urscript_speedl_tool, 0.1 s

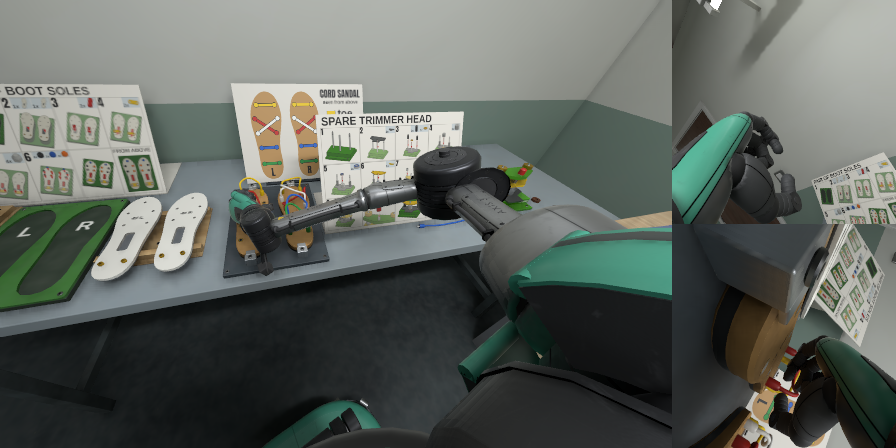R -183 401 478, 19 34 92, -98 12 16, 7, tips 18 31 107, 18 63 108, 6 43 73, -10 41 63, -22 39 57. L -414 -131 164, -38 66 65, 33 76 -57, 15, tips 17 -25 107, 17 -68 108, 7 -43 75, -10 -40 66, -21 -39 60. Base. Head -30 38. Camera 455, 4 70 72, 100 -6 0

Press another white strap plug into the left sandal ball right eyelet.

speedl(in_tool([0.000, 0.000, 0.000, 0.00, 0.00, 0.00]), a=5) # right
rq_move(235) # right
set_thumb([0.000, 0.000, 0.000]) # right
set_index([0.000, 0.000, 0.000]) # right
set_middle([0.000, 0.000, 0.000]) # right
set_ring([0.000, 0.000, 0.000]) # right
set_little([0.000, 0.000, 0.000]) # right
speedl(in_tool([0.000, 0.000, 0.000, 0.00, 0.00, 0.00]), a=5) # left
rq_move(214) # left
set_thumb([0.000, 0.000, 0.000]) # left
set_index([0.000, 0.000, 0.000]) # left
set_middle([0.000, 0.000, 0.000]) # left
set_ring([0.000, 0.000, 0.000]) # left
set_little([0.000, 0.000, 0.000]) # left
set_base([0.000, 0.000, 0.00])
set_head([0.00, 0.00])
